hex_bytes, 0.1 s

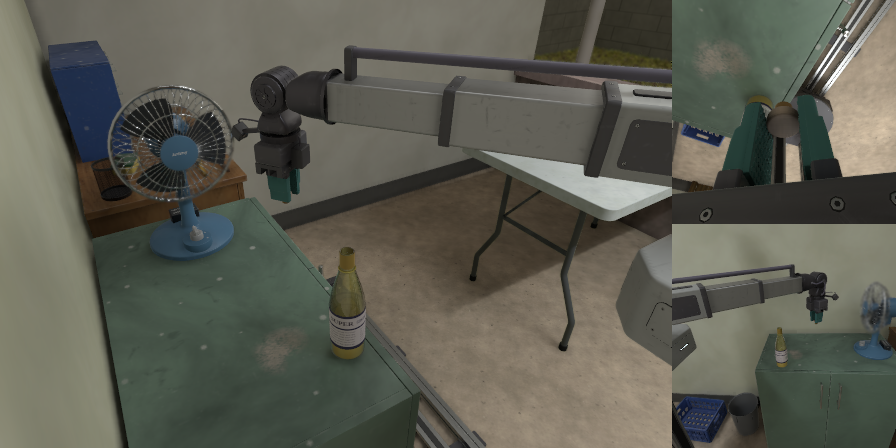R -101 389 734, 0 100 0, 41 0 91, 23. Camera 650, -1 53 84, 100 2 0

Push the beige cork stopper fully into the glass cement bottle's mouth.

7127738007F77F97CCCA8
